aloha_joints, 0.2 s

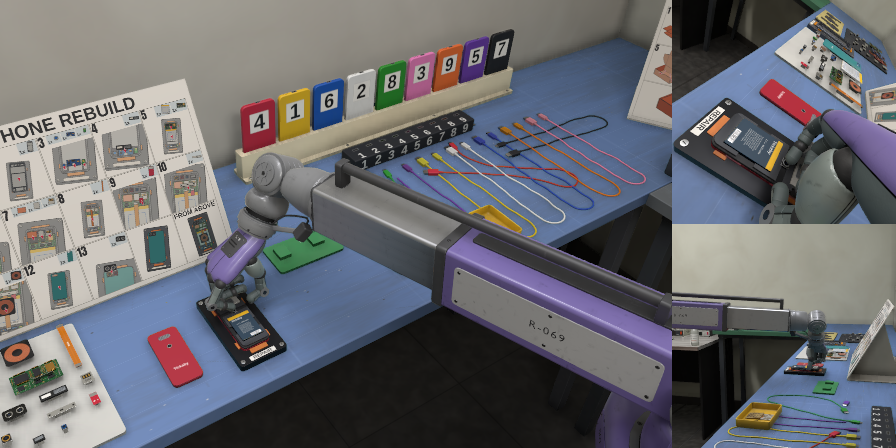R joints 25 86 197 34 -83 -75, 697 -183 19, -13 3 -99, 65 76 -6, 7, tips 17 28 104, 18 65 102, 6 36 87, -9 31 78, -19 32 70. Torso joints 592. Base. Camera 363 553 851, 18 -75 -63, -96 -26 3
[0.434, 1.498, 0.197, 0.594, -1.454, -1.309, 0.08, 0.017, 0.028, 0.104, 0.018, 0.065, 0.102, 0.006, 0.036, 0.087, -0.009, 0.031, 0.078, -0.019, 0.032, 0.070, 0.592, 0.000, 0.000, 0.000]

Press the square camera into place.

[0.435, 1.479, 0.197, 0.588, -1.442, -1.320, 0.09, 0.017, 0.029, 0.104, 0.017, 0.068, 0.106, 0.006, 0.036, 0.087, -0.009, 0.031, 0.078, -0.017, 0.032, 0.070, 0.591, 0.000, 0.000, 0.000]
